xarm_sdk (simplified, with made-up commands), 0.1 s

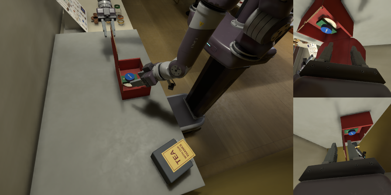R 579 -199 194, 0 71 -71, -100 -2 -2, 34. L 501 126 161, 52 -49 -70, 69 72 1, 56. Base. Camera 615 531 615, -23 -53 -81, -96 27 9
right.set_servo_cartesian([579.4, -199.5, 194.0, -178.2, 45.1, -87.8])
right.set_gripper_position(308)
left.set_servo_cartesian([501.2, 126.2, 160.7, 179.4, 46.0, 135.9])
left.set_gripper_position(509)
base.move(0.0, 0.0, 0.0)

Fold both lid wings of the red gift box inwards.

right.set_servo_cartesian([579.7, -198.9, 193.9, -178.3, 45.1, -87.9])
left.set_servo_cartesian([510.4, 171.0, 172.9, 179.6, 45.4, 122.0])
left.set_gripper_position(473)
